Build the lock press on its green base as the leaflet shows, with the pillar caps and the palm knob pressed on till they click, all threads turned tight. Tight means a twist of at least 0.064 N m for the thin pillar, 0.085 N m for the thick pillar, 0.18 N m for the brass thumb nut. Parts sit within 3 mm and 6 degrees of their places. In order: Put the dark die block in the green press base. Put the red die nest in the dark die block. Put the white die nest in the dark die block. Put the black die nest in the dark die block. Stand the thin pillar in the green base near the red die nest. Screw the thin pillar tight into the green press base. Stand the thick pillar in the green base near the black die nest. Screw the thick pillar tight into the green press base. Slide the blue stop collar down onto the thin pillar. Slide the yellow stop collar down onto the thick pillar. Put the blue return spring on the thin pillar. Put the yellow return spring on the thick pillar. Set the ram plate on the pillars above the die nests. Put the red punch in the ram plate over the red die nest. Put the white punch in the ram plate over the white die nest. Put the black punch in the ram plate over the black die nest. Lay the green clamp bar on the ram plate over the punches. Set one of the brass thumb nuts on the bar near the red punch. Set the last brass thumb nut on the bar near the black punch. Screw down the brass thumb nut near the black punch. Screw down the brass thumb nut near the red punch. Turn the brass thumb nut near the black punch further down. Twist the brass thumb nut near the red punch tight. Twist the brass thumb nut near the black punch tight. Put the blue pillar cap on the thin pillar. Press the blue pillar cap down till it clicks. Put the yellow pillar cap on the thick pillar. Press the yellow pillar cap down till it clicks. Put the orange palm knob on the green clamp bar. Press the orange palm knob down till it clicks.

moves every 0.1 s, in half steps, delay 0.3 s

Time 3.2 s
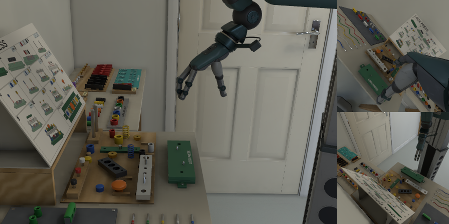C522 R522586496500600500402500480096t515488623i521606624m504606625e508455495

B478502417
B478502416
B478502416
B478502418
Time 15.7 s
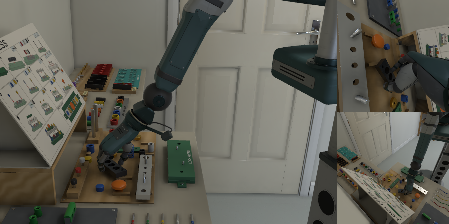C522 R460635481481592533418504443025t515519624i515575625m506543574e537508488

Rt500499500i500495500
Rt500504500i500495499
Rt501513497i501487496m500500497
Rt502523494i503480493
R499498502t502524493i503479493m500500497
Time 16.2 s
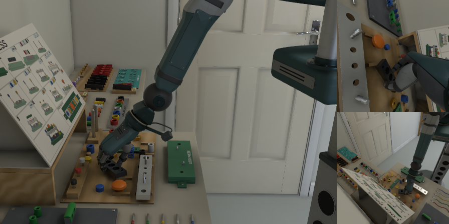C522 R460635481481592533418504443019t515522624i515569626m506543574e537508488

R496484507500502500500t502524493i503478493m500500497
R489474516500504500500i503478493m500500497
R477486529500506500500m500500497
R472508538500508500500m500500497
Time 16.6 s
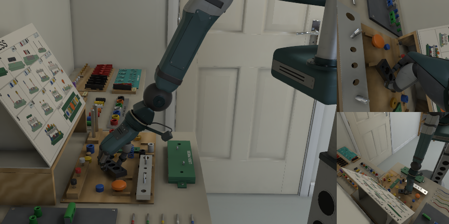C522 R460635482481592534418504443016t515524624i515567625m506544571e537508488

R479520527
R493518510499504502500m500500497
R501508498491510502500
R500500492484518499500m500500497
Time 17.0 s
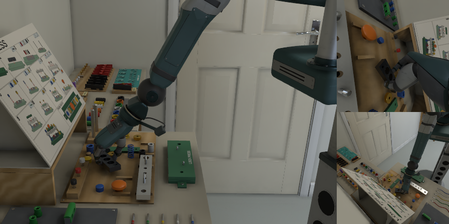C522 R456634488483593534415504447016t515525624i515568625m506544567e537509491

R500498487480522496500
R500498485479524492500
R500498485479526492500m500501499
R501498488479526494500
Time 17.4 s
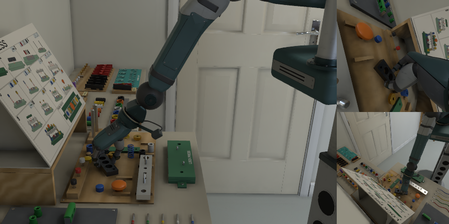C522 R455636487486595528411500455016t515525624i515568625m507544564e536512492

R501498488481526494500
R501498488481524494500
R500498485480524496500
R501498488482524497500
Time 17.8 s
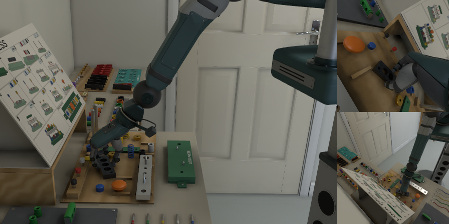C522 R456636484495599515404500472016t514525624i515568625m507545563e536512492

R502498492488516499500
hold
hold
hold
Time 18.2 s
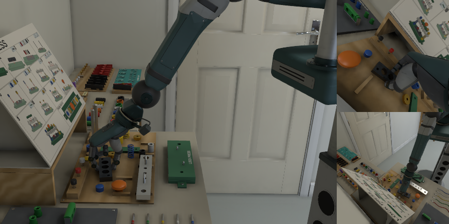C522 R456636481500600502401500489016t514525624i515568625m507545563e536512491

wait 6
R500494500
R504476501
R512452501
R535436508500502500500
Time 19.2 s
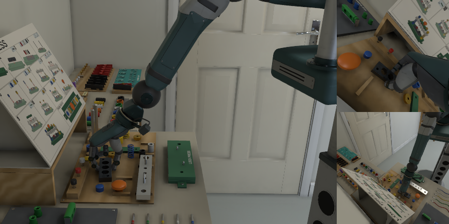C522 R456636481500600501401500490016t514525624i515568625m507545563e536512491

R561436518498504499500
R582450526498504499500
R592468529498506499500
R596484528499506498500
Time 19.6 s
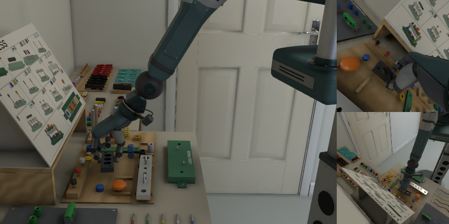C522 R459628481500600501401500490016t514525624i515568625m507545563e538503491

R598492529499506498500
R597498531500506500500
R595504530500506500500
R592510529499506498500
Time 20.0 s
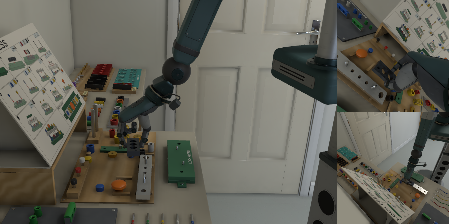C522 R477621487500600500400500494016t514525624i515568625m507545563e544489494

R588516526499508498500
R569524522
R545530515500504500500
R523522507
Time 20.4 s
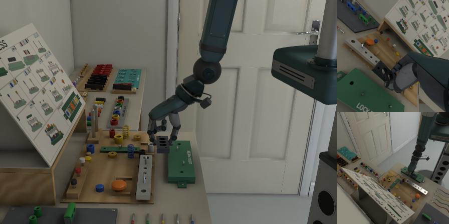C522 R497621493499600500400499499016t514525624i515568625m507545563e547483497

hold
R502498501501500498500
hold
hold
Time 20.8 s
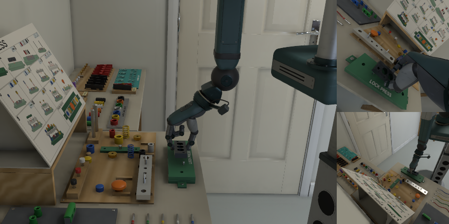C522 R508627496499600499400499502016t514525624i515568625m507545563e545486499

hold
hold
hold
hold
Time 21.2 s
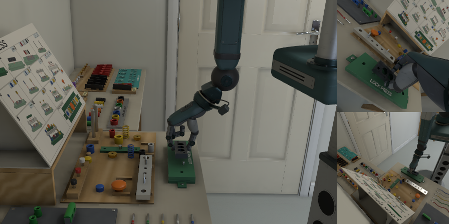C522 R508627496500600500400500502016t514525624i515568625m507545563e545486499

R501506502502498501500
R501512504
R499514504
R499514502
R502512501
R502510501
